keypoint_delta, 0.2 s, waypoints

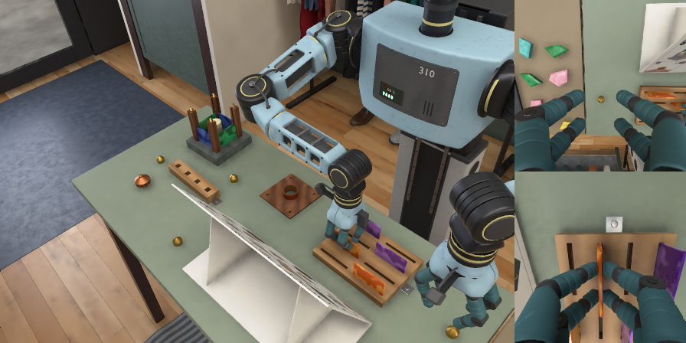R 128 839 660, 0 100 0, 74 0 67, 0, tips 18 -8 130, 19 8 131, -19 8 130, -19 -7 131. L 241 644 369, 0 100 0, -67 0 74, 34, tips 19 25 131, 19 -25 131, -19 -25 131, -19 25 131. Base. Camera 895, -6 67 74, 100 10 0

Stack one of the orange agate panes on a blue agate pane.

R500496500500501499500501499t500515493i500477486m500477487r500525485 L500500500500500500500500500t500500500i500500500m500500500r500501500 B500500500
